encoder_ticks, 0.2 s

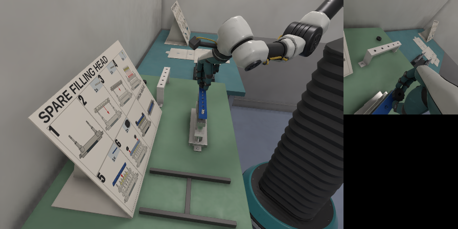R joints 51 -1 45 -36 -109 107, 561 -330 137, 1 0 -100, -42 -91 0, 25, tips 14 25 125, 23 66 125, 6 64 125, -10 43 56, -22 42 51. Torso joints 436. Base. Camera 1064 105 470, -52 -62 -59, -79 61 6
2630,2042,2563,1637,803,3265,25,14,25,125,23,66,125,6,64,125,-10,43,56,-22,42,51,436,0,0,2048

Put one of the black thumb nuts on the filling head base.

2579,2039,2655,1614,840,3140,31,14,22,124,23,69,125,6,67,125,-11,42,56,-22,42,51,436,0,0,2048
